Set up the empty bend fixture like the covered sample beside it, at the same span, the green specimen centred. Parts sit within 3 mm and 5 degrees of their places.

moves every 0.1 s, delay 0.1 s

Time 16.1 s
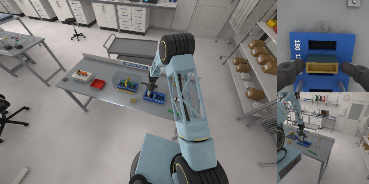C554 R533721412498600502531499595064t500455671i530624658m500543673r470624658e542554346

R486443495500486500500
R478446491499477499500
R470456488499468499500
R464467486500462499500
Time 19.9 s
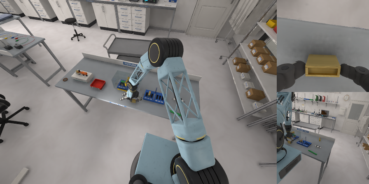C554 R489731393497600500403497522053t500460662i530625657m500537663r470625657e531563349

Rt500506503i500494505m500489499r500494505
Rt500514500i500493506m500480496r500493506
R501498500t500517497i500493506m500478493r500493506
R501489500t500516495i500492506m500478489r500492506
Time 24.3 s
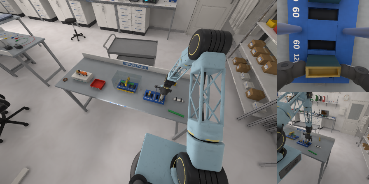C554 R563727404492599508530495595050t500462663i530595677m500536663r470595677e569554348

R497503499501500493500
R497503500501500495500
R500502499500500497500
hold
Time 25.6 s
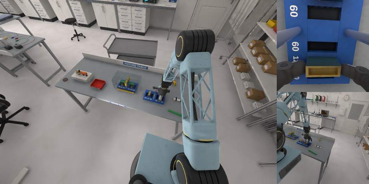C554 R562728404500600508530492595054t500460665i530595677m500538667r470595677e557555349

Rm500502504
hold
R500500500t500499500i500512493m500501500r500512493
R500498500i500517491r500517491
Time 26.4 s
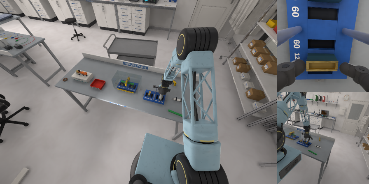C554 R563721404500600509530492595059t500457668i530618663m500540670r470618663e558549345

R535474494499500500500
R549489492498500500500
R558500492498500500500t500499500i500502498r500502498
R558502492498500500500
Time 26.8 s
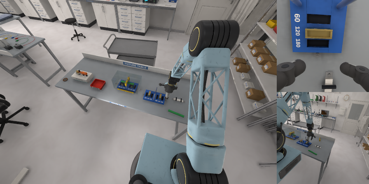C554 R578714401500600507530493595060t500458668i530623658m500541670r470623658e566544340

R557502491
R557502492498500499500
R558503491
R555506491498500499500
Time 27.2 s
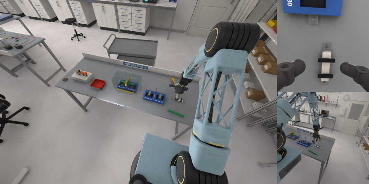C554 R605715397501600504529496595060t500457668i530624657m500541670r470624657e585546339

R545515493
R531525495
R516527498
R506520499
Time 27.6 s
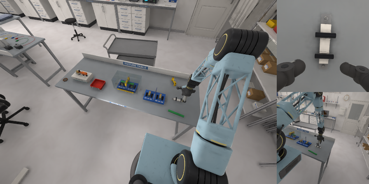C554 R619723395501600503530497595061t500457668i530624657m500541670r470624657e596553341

R500510500
hold
hold
hold
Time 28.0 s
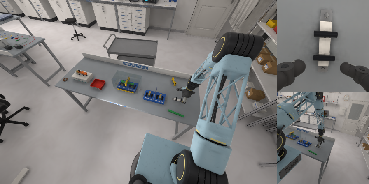C554 R619726395501600503530496595061t500457668i530624657m500541670r470624657e596555343

R500508501500501500500
R501517503
R501521503
R500517501
R499510499
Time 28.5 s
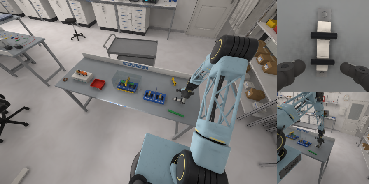C554 R619731396501600503530497595061t500457668i530624657m500541670r470624657e597560345

hold
hold
hold
Rt500502497m500498497
Rt500505492m500495492
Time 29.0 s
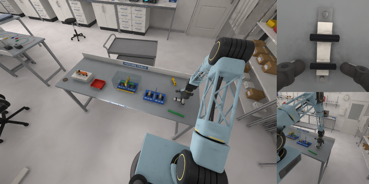C554 R619734396501600503530496595060t500457668i530624657m500541670r470624657e597562347

hold
Rm500496494
Rm500496497
Rt500501498m500495498
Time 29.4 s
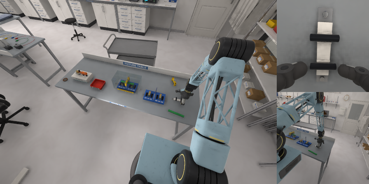C554 R619734396501600503530496595049t500463660i530624657m500535661r470624657e597562346

Rt500501499
Rt500503500m500495500
Rt500503500m500495500
Rt500503500m500495500
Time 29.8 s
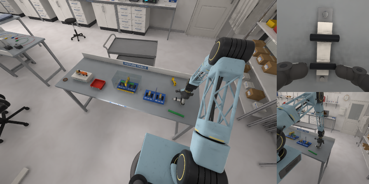C554 R619734396501600503530496595042t500464658i530624657m500529660r470624657e597562346

Rt500503500m500499500
Rt500504500i500499501m500497499r500499501
R500499500t500505499i500496504m500495498r500496504
R500490500i500493506r500493506
R499478500m500494498
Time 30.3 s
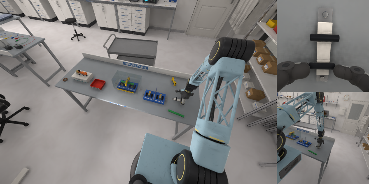C554 R619733396501600503530496595037t500467658i530623659m500528660r470623659e597561346

R491463501t500505498m500493497
R480456503499500501500t500506498i500495504m500492497r500495504
R463461506498500501500i500494504m500491497r500494504
R449472507
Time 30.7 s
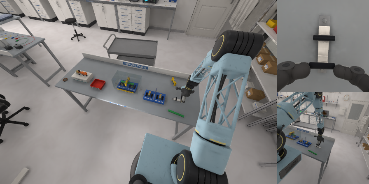C554 R614719397501600503530497595037t500467658i530616665m500528660r470616665e590549340

R439483508497500500500t500507497i500495503m500489496r500495503
R437487508497500500500t500508497i500493504m500488495r500493504
R436490508497500501500i500492505r500492505
R437491508498500501500t500509496i500492505m500487494r500492505
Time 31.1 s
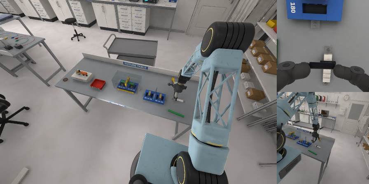C554 R589711400500600500531500595037t500467658i530608669m500528660r470608669e572545340

R439496508498500501500
R445504508498499500500t500510496i500495503m500485494r500495503
R464516505
R483525502499500501500i500496502r500496502
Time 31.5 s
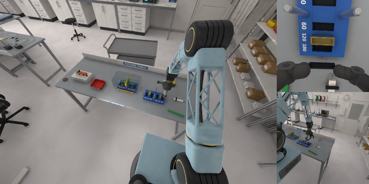C554 R565711403500600497530503595037t500467658i530600674m500528660r470600674e558547343

R497524500
R501517500
R500508500i500497501m500485493r500497501
hold
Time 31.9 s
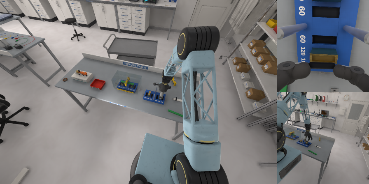C554 R563720403499600496530504595037t500467659i530597675m500528661r470597675e558552347

hold
hold
hold
R498501501500499500500
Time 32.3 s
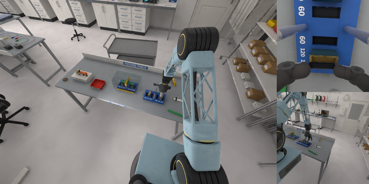C554 R563720403499600496530504595037t500467659i530595676m500528661r470595676e558552347

R497502502
R497504501
R499504501
R501503501501500499500
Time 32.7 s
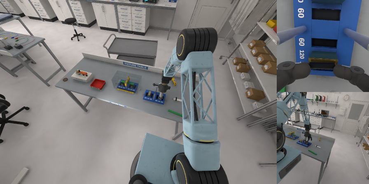C554 R562722404499600496529504595037t500467659i530595676m500528661r470595676e558553347

R501502501502500499500
R500503499504500498500
R500503498506500498500
hold
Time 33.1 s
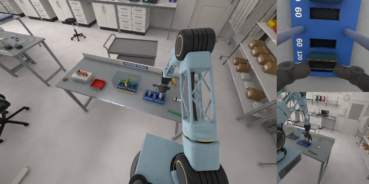C554 R562723404501600501529498596037t500467659i530595676m500528661r470595676e555553347

hold
hold
Rt500508497m500488495
Rt500503499m500496499
Rt500499500m500501500
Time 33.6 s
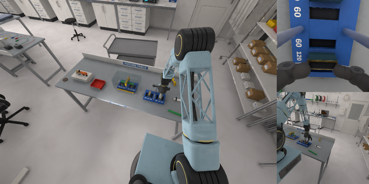C554 R562723404502600503529497596037t500467659i530595676m500528661r470595676e555552347

hold
Rt500498500
Rt500497500i500507497m500503500r500507497
Rt500495501i500517491m500506500r500517491
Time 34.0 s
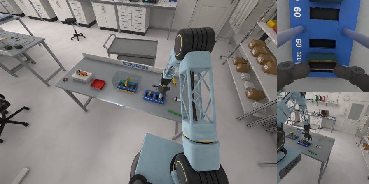C554 R562723404502600503529497596039t500466658i530595676m500529661r470595676e555553347

Rt500494503i500517490m500508503r500517490
Rt500497502i500516489r500516489
Ri500514489r500514489
R501498500i500511492r500511491
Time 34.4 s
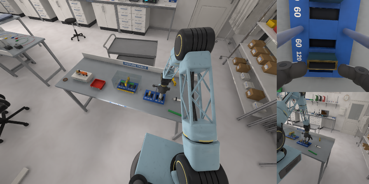C554 R562723404502600503529497596052t500461661i530617663m500536664r470617663e555553347

R500490500i500507494
R502480500r500504497
R508469499t500499500
R518466498t500499501i500501499
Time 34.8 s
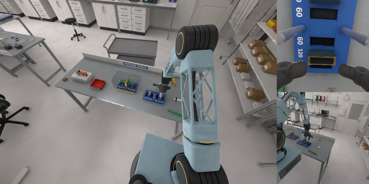C554 R563716404502600503529497596052t500461661i530624657m500537664r470625657e556547343

R534478496
R548495495
R556506494
R558509494e537506502
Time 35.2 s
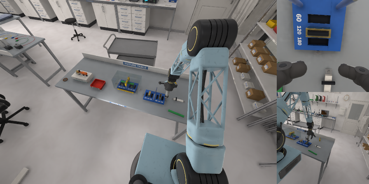C554 R581711402502600503529497596053t500461662i530624657m500537664r470625657e567544340

R557509493e538508502
R555512494e538510502
R545521495501501500500e533516506
R531529496e525522511
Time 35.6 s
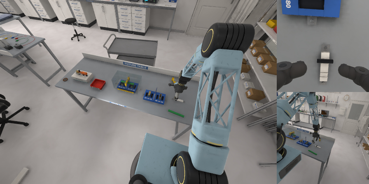C554 R602717400501600503530497595053t500461662i530624657m500537664r470625657e582548342

R515529498500500500500e515521512
R505522499500500500500e507516510
R501512499
hold
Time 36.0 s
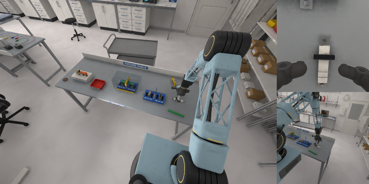C554 R607726399501600503530497595053t500461662i530624657m500537664r470625657e587555346

hold
hold
R499508503
R499516505
R500520504
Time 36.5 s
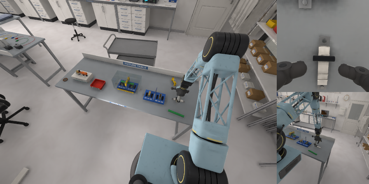C554 R606729400501600503530497595053t500461662i530624657m500537664r470625657e587558347

R500517501
R500510499
hold
hold
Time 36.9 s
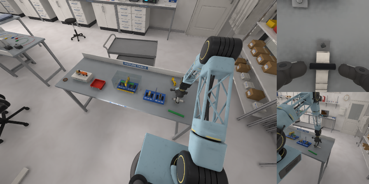C554 R606734400501600503530497595053t500461662i530624657m500537664r470625657e588562349

hold
Rt500504496m500497496
Rt500506496m500495496
hold
Rm500496500
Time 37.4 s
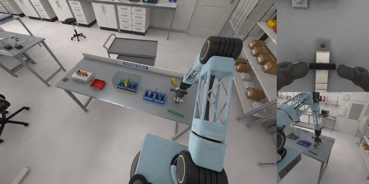C554 R606734400501600503530497595045t500465659i530624657m500533660r470625657e588562349

Rm500495500
Rm500495500
Rt500502501m500495500
Rt500506500m500499500
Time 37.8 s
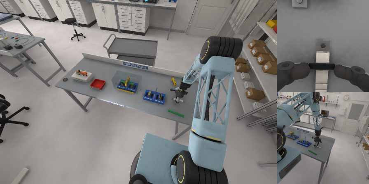C554 R607734400501600503530497595038t500466658i530624657m500528660r470625657e588562349

Rt500503500i500500501m500497499r500499501
Rt500504499i500497503m500495498r500495504
R500495500i500494505m500493497r500494505
R500485500t500504498i500493506m500492497r500493506
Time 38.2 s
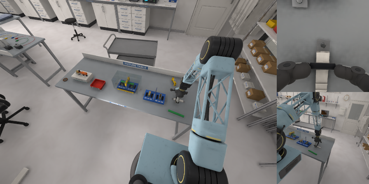C554 R606733400501600503530497595037t500468658i530622659m500529660r470621660e588561349

R496470501t500505498i500492506m500491497r500492506
R488457502i500492506r500492506
R474454505t500506497i500492505m500490496r500494504
R459460507499500500500t500507497i500492505m500489496r500494504
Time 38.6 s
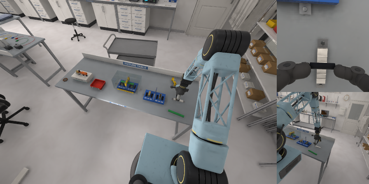C554 R602718401501600504530496595037t500468659i530612667m500528660r470612667e582550343

R446469509498500501500i500492505m500488495r500494504
R441476511497500501500t500508497i500493504m500487495r500493504
R440479511t500508496i500494504m500486494r500494503
R439480511498500500500t500509496i500495503r500495503
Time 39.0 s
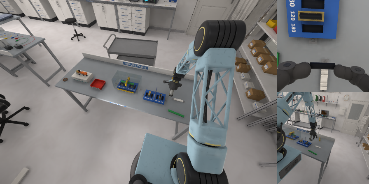C554 R578707405500600501530499595037t500468659i530603672m500528660r470604672e566543340

R438479510498499500500i500495503m500485494r500494503
R439480511498499501500t500510495i500495502r500494503
R440486511498500501500
R439495511498500501500i500496501r500496502
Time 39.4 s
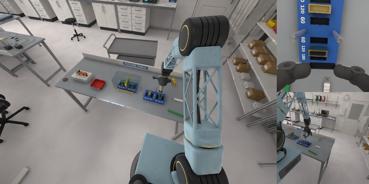C554 R553699409500600498530502595037t500468658i530597675m500528661r470598675e551541337

R445513510498500501500
R458534507
R476545504
R489541502
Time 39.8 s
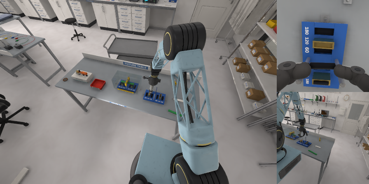C554 R535710412500600496530504595037t500468658i530595676m500529661r470596676e540550343

R497530500
R500521499
R501512499
R501505500500500500500
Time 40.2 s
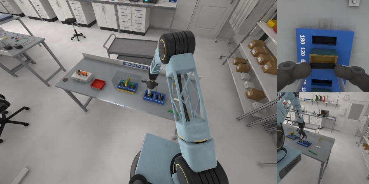C554 R534720412499600496530504595037t500468658i530595676m500529661r470596676e540557348

hold
hold
hold
R499500499
R497501499
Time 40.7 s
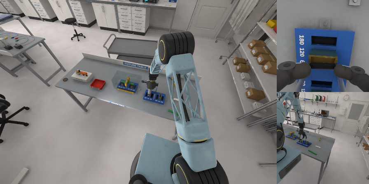C554 R534720412499600496530504595037t500468658i530595676m500529661r470596676e540557348

R496503500501499500500
R498504500
R500504500
R501503501501500499500
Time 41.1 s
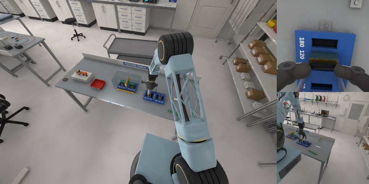C554 R533722412499600497529503596037t500468658i530595676m500529661r470596676e539558348

R500502501503500499500
R499503499505500498500
R500502498505500498500
R500501499503500499500
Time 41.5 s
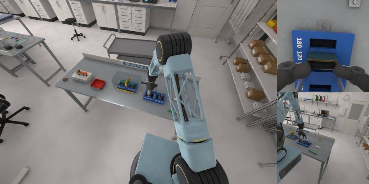C554 R533723413502600502529497596037t500468658i530595676m500529661r470596676e536557347

hold
hold
R500500500
Rt500506498m500490496
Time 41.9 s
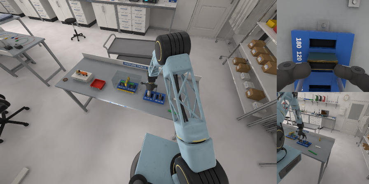C554 R533723413502600503529496596037t500468658i530595676m500529661r470596676e536557347

Rt500501500m500498500
Rt500499500m500501500
hold
Rt500498500m500502500
Rt500497500i500505498m500503500r500505497
Rt500498500i500517491r500516491
Ri500518490m500502499r500520488
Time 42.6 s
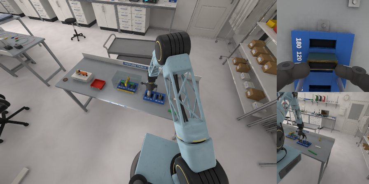C554 R533723413502600503529496596042t500466658i530601673m500531661r470601673e536557347

Ri500516490r500519487
Ri500512491r500513491
R500496500i500510493r500509493
R500486500i500507494r500505496
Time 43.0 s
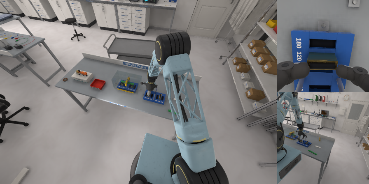C554 R533723412502600503529496596043t500466658i530618662m500532660r470621660e536557347

R502472499i500504496
R505456496r500503497
R513451488500501500500i500503497
R525457478499502500500i500503497
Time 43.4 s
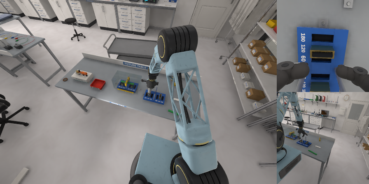C554 R536707411502600504529496595043t500466658i530619662m500532660r470622660e538546339

R537471468499503500500i500503497r500504496
R545487462499503501500i500503497
R548498459498503501500i500507494
R549504458498504500500
